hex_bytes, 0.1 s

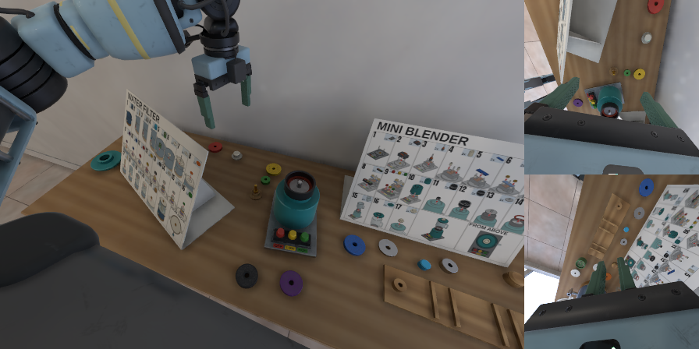R 444 222 111, 0 100 0, -32 0 95, 22. L -76 252 425, 0 100 0, 60 1 80, 110. Base. Head 22 48. Camera 558, 0 74 67, 100 0 0

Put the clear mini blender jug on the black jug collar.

800800800800800800CD380080080080080080000081B7837EF800800
